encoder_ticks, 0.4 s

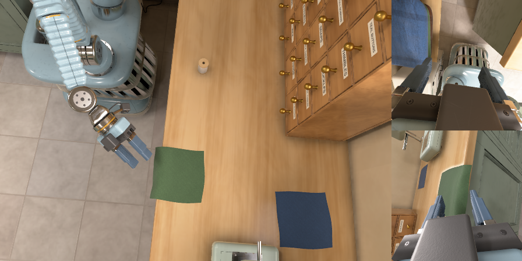R joints 85 -23 19 117 78 25 -41, 344 -623 50, 71 -56 -43, -66 -31 -68, 52. L joints -23 7 -1 79 -19 101 19, 424 202 92, 0 0 -100, 0 -100 0, 94. Torso joints 255. Camera 460 -769 870, 4 29 -96, 99 8 7
3013,1784,2262,3377,2938,2335,1578,52,1790,2128,2036,2942,1834,3202,2264,94,255

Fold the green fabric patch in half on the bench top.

3028,1769,2318,3482,3418,2274,1307,52,1790,2128,2036,2942,1834,3203,2264,94,254
